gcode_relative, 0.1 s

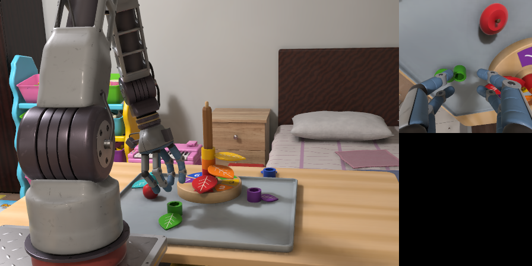R 689 -43 80, -9 -29 -95, 95 -31 1, 43, tips 18 -30 147, 18 30 147, -18 30 147, -18 -30 147. Base. Camera -424 -379 504, 94 21 -25, 21 -98 -3

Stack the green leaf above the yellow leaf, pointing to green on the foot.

G91 G1 X-2.5 Y0.2 Z-2.0 A-0.1 B-0.2 C-0.4 S43.6
